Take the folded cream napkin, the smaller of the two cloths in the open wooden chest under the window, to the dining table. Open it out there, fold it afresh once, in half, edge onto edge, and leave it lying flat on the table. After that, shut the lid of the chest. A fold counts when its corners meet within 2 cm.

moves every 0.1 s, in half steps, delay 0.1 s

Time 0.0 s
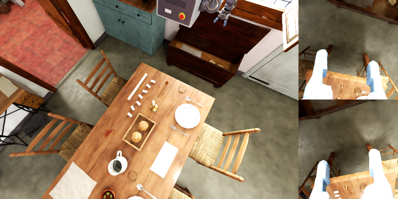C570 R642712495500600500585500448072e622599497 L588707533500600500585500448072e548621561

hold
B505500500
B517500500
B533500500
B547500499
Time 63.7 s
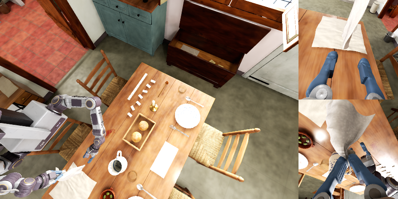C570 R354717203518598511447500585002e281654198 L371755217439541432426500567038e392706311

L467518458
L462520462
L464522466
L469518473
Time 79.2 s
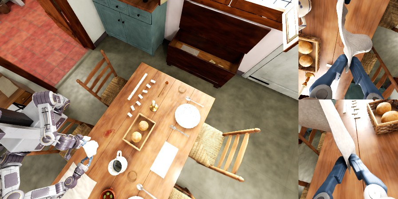C570 R377757225539540583591500458002e310696174 L380719249503600505415500553002e352655302

R479500493480502511500e486454508 L492526502
R468500488470502515500 L488538505
R458500485462502522500 L485550505
R451500481457504524500 L483558506e538516510
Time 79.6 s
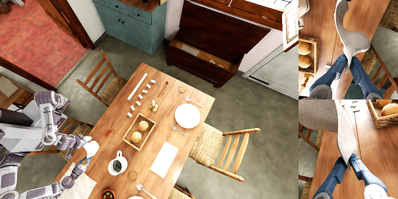C570 R374758224538551578590500456002e308691174 L379723250503600505415500553002e353655303

R447498479453504526500 L482562508e539518508
R446498478452504528500 L482564508
R446500478452504528500 L482564508
R446502478452504528500 L482564508
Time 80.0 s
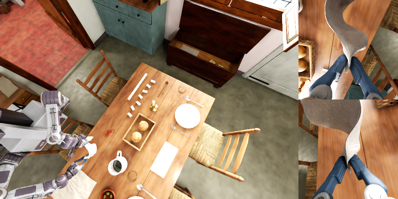C570 R366757221531572562589501454002e305677181 L377733251503600505415500552002e359658304

R446504478450504527500 L482564508
R444506477450504527500 L482564508
R444508477449504528500 L482564508
R444510477451504529500 L480564507
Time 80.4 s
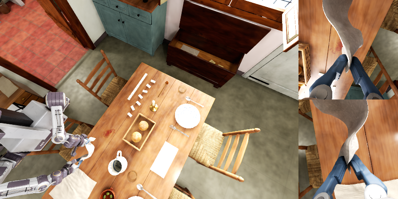C570 R359758218523587543588501452002e303666192 L374742252503600505415500553002e363661303

R444510477452504528500 L480562507
R444510477452506528500 L482562508
R446510478453506526500 L482560508
R451508481457504524500 L484556507
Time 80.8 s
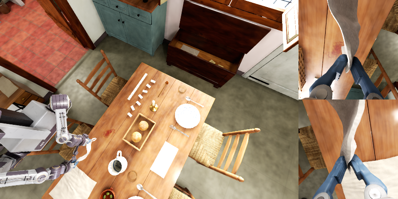C570 R350759214510598519586501450002e302659205 L371752253503600505415500553002e366664301

R461506484466502520500 L487544506
R472504489474502513500e502498536 L491532504498498499500
R483502493
R493502496493502505500
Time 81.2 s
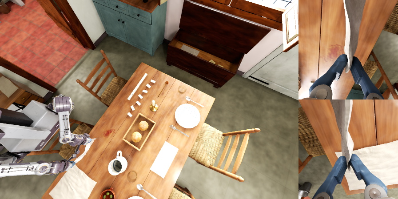C570 R343760212499600498585500448002e303658216 L369760254503600505415500552002e369667298

hold
R500500500499500502500
hold
hold
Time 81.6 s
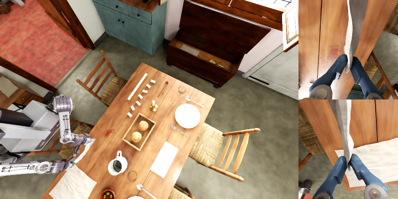C570 R343761211497600495585500447002e303658217 L369760254503600504415500552002e369667298

hold
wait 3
R498508499 L499508502
R499516497 L501516503
R499530495 L502530504
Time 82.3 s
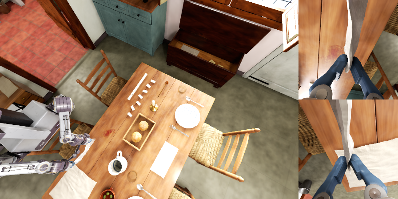C570 R343761211497600495585500448002e303658217 L369761254503600504415500552002e369667298

R501538494 L508540502
R508544491 L513546498
R515546486 L520548493
R527548481 L530548485
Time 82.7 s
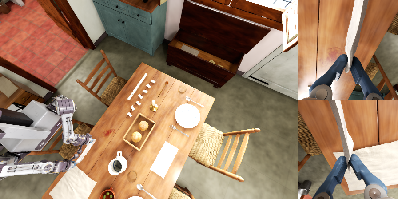C570 R343767210497600495585500448002e307661216 L370767254503600504415500552002e371670296

R537550475e546544471 L538548478e523542472
R546552471e547552462 L546552471
R551554467e545556461 L553554468
R553556464 L556556467500500500500
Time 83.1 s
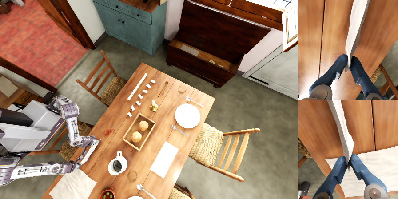C570 R349774206497600496585500448002e314667212 L376775251503600505415500552002e374676291

R555558465 L557556466
R555558465 L557558466
R557558466 L557558466
R554554466 L554554466
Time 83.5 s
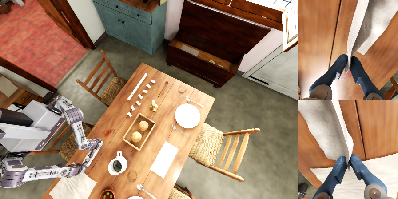C570 R357783201497600496585500448002e321677208 L384784246502600505414499552002e376685285

R549548471498500499510 L548550468498500499510
R543542474498500499504 L543542474498500499504
R535534479499500497524 L534534478498500499525
R525524484 L525522484
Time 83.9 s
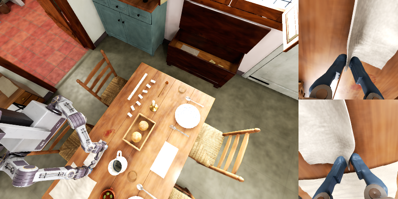C570 R365791197497600495585500448011e327687206 L392791241502600505415499552008e377693280

R518514489501500498520 L516514488498500499521
hold
R505500496500500500500 L504502498500500500500
R503496499 L503498499
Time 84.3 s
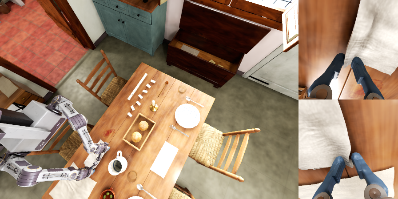C570 R367793195497600496585500448016e328691205 L395794239502600504415500552012e377697278

R501492498500500500517 L503492499500500500523
R502478497 L505478499
R501460494500500500507 L506460501500500500514
R492438493 L502436508
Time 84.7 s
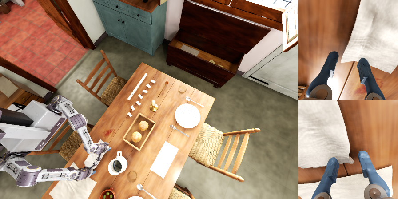C570 R368792195497600496585500448036e328691205 L395793239502600504415500552036e377696278

R479420497 L494420519
R452410507499500502500 L474410541503500499500
R430408518 L456408558
R413410524 L440410569e490412575
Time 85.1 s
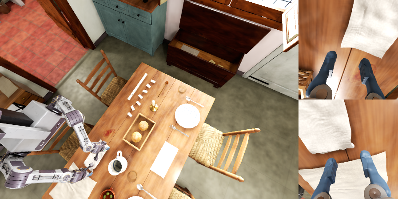C570 R364780194498600495585499448043e324681206 L394780243503600504414500552042e376687282

R406416527499498502500 L435414573e488420578
R419430525 L442430561503502502500e486436568
R438448520 L456448549
R463470513 L474470529
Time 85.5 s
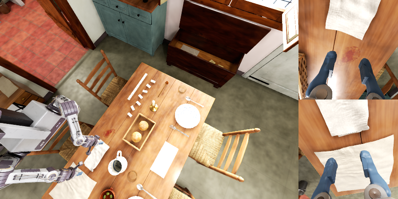C570 R351767198498600494586499448043e312666209 L384767253503600505415500552042e374674294

R481484505501500503500
hold
hold
R500500500 L497500501
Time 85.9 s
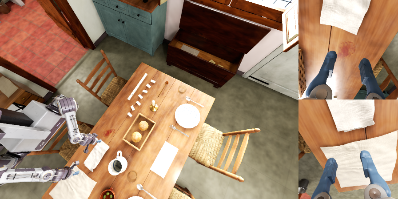C570 R347764199497600494586500448043e308662210 L382764255503600506415499553042e373671298

hold
hold
R504516505 L499514495498500499500
R509534512501502498497 L497534489497500501500
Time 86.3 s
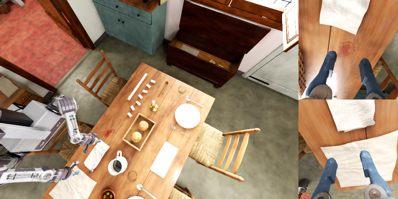C570 R347764199497600494586500448043e308662210 L382764256503600506415499553042e373671298

R517566523504502498500 L493566480495500501500
R522590531507502495500 L489590471492500502497
R522604534507502495500 L487602470491500504500
R522604531507502495500 L487602470492500502497
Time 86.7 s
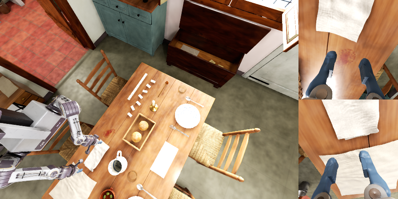C570 R350774202498600497585500447040e314667209 L381774252502600504415499553042e375676294

R515592522505502496500 L491590479
R509576512e538558482 L495576488
R504564505 L499564495497502501500
R502554501 L499554497
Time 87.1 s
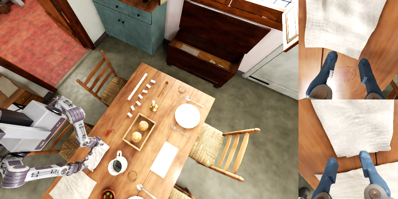C570 R352788206499600499585500447040e322678207 L380788249501600501415500553039e378686287

R499544502 L500544500e511536493
R500532500 L499530502
L500518500
L500508500
